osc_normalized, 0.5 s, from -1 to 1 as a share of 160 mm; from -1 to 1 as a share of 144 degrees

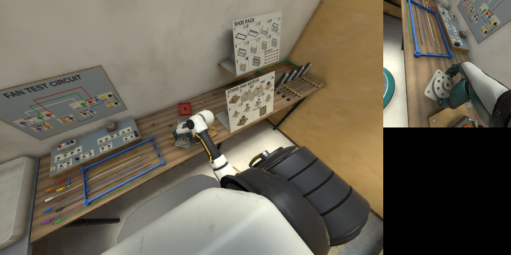R 405 -179 900, 0 0 -100, 65 76 0, 65, tips 15 8 124, 24 87 126, 6 87 125, -10 41 57, -21 40 53. Base. Head -29 55. Camera 53 -37 1553, 50 -28 -82, -49 -87 0

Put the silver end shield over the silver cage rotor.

[0.116, -0.359, 0.198, 0.000, -0.001, -0.122, -0.04, 0.000, 0.000, 0.000, 0.000, 0.000, 0.000, 0.000, 0.000, 0.000, -0.005, 0.011, -0.011, -0.003, 0.008, -0.008, 0.000, 0.000, 0.000, 0.000, 0.000]
